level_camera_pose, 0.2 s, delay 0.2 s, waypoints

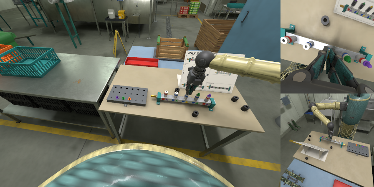R 329 518 493, -1 100 0, 99 1 -15, 6. Base. Camera 620, 0 74 67, 100 0 0
R582629373499600500599501485006 B500500500

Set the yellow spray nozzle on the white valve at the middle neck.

R582632373500600500599500485000
